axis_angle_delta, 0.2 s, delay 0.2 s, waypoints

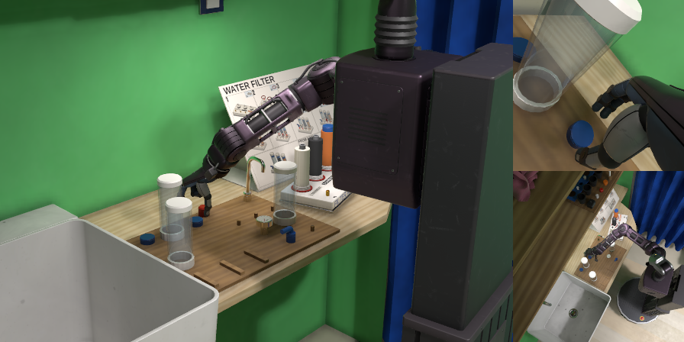R 586 -115 49, 0 0 -100, 99 12 0, 47, tips 12 10 104, 20 69 105, 5 69 105, -8 34 55, -18 32 50. Base. Camera -425 1012 733, 55 -75 -36, -81 -59 0

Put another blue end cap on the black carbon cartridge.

position: 0.1 0.0 -2.4; rotation: 0.02 -0.86 0.51 0.1; gripper: 4.7; thumb: 0.0 0.0 0.0; index: 0.0 0.0 0.0; middle: 0.0 0.1 0.0; little: 0.0 0.0 0.0
base: 0.0 0.0 0.0
